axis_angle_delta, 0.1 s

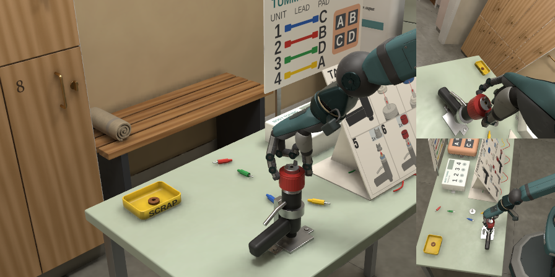R 473 164 157, 0 0 -100, 94 33 0, 16, tips -7 24 124, 36 67 125, 6 43 70. Camera -244 815 704, 75 -49 -44, -57 -82 -5

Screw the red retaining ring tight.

position: 0.0 0.0 0.0; gripper: 0.0; thumb: 0.9 1.0 0.0; index: -0.7 -1.0 -0.2; middle: 0.0 0.0 0.0
